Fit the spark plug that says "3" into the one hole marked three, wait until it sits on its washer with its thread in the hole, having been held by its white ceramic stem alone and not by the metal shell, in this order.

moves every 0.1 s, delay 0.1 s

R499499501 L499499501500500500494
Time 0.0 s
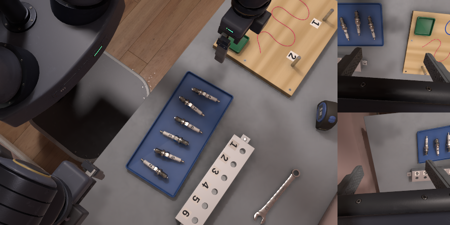C574 R459642252500600500560500580110e390564284 L535659340500600500560500580110e490568395

L495501496499500499500
L489504489499499498482
L482508480498499497500
L476512473497498497486
L472514470497498496500
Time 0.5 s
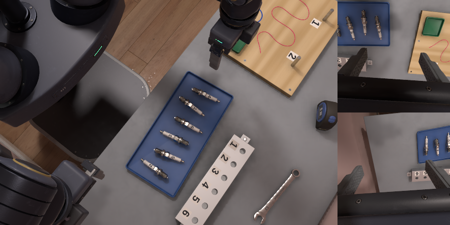C574 R459642252500600500560500580110e390564284 L530662333503600498559500581085e489568393

L470516467497497495483
L470517466496497494500
L470519467495497494479
L471520468495497494500
L473521469495497493480
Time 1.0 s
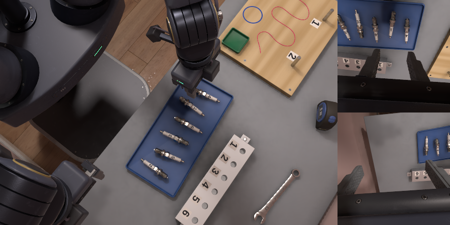C574 R459642252500600500560500580110e390564284 L514672315513599492554500584043e487568382

L474524470495496492500
L475527470495496492500
L477529474495496491500
L482529479494496491500
L488528485494496491500
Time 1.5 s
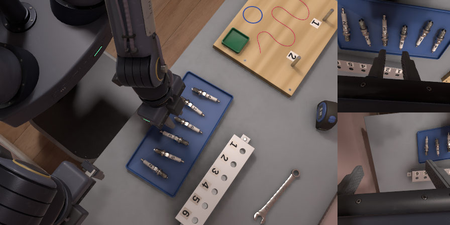C574 R459642252500600500560500580110e390564284 L501686300529595485548499588027e477571361

L493525491496497492500
L497518496497498494500
L499512499498499497500
L500507501
hold
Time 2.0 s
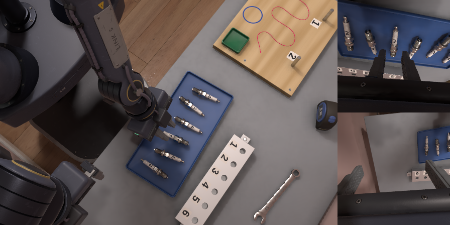C574 R459642252500600500560500580110e390564284 L499697296539590481544500590027e460577344

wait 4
L499499502
hold
hold
L500500501
L500505501
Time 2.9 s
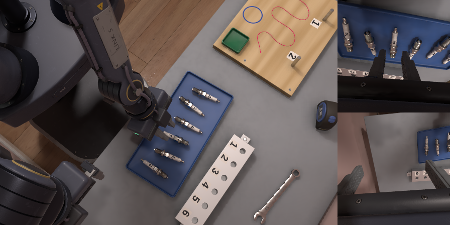C574 R459642252500600500560500580110e390564284 L498697296539590481545500589027e459577344

L501510501
L501515501
L500517501
L499516502
L499513501
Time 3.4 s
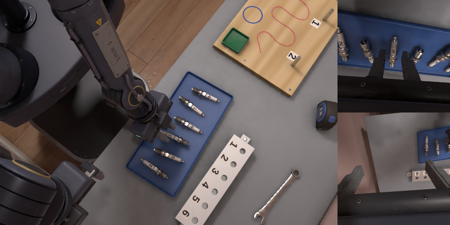C574 R459642252500600500560500580110e390564284 L499705296539590481544500590027e457581338

L499509501
L500506501
L500503501
hold
hold
